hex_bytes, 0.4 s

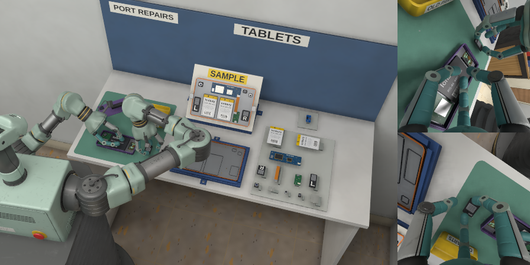R -178 1469 1059, 20 98 -6, -94 20 26, 35, tips 0 -22 147, 23 13 148, -23 15 148. L -309 1472 1099, 75 59 -31, 54 -81 -23, 14, tips 0 15 147, 13 -8 147, -13 -7 147. Base. Camera 1499, 0 79 61, 100 0 0

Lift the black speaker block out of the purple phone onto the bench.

7F980C843800800800D1F8007B98098198077F17F47F77F48008008008008008009F880080080080380D800800800800800800800
